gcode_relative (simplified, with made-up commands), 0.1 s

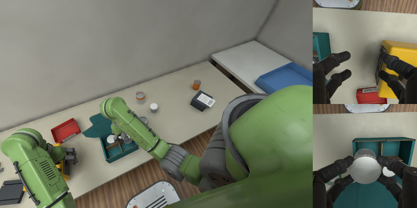R 426 -33 190, 0 -1 -100, 3 100 -1, 36, tips 19 -25 146, 18 27 146, -18 28 146, -18 -27 146. L 431 262 190, 0 0 -100, 0 100 0, 49, tips 19 32 147, 18 -33 147, -18 -33 147, -18 33 147. Base. Camera 95 -31 861, 52 -29 -81, -48 -88 0

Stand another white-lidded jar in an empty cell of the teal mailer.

T1 G91 G1 X0.0 Y0.0 Z0.0 A0.0 B0.0 C0.0 S21.4
M100 (base) -0.5 3.2 0.0
